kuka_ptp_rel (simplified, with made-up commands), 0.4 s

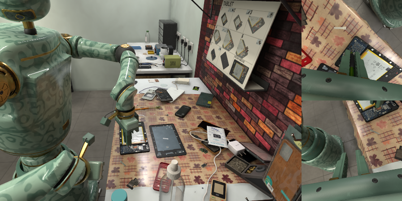R joints 3 61 0 127 124 -91 -33, 358 -242 62, -1 68 -73, 100 1 -1, 20. L joints 101 -6 -100 82 117 -96 -29, 451 -100 62, 1 0 -100, -56 83 0, 10. Torso joints 224. Base. Camera 561 -659 553, -3 87 -48, 100 5 1

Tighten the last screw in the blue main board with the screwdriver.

R: PTP_REL {A1 -0.08, A2 0.20, A3 0.26, A4 0.27, A5 0.14, A6 0.07, A7 0.15}
L: PTP_REL {A1 6.90, A2 -1.98, A3 -7.11, A4 1.12, A5 4.31, A6 8.98, A7 45.04}
L: GRIP(0.2)
SET_torso({t1 -1.3})
